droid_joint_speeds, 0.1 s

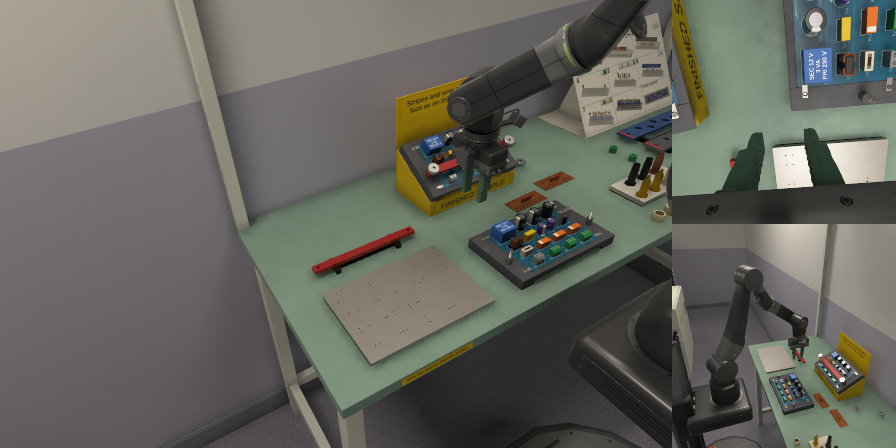R joints -19 30 97 0 54 110, 490 78 134, 0 -1 -100, -100 1 0, 36. Torso joints 506. Base. Camera -99 684 693, 72 -33 -61, -48 -88 -8

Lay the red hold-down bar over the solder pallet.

[-0.35, 0.25, -0.44, 0.00, 0.19, 0.35, 0.67, 0.000, 0.000, 0.000, 0.00]
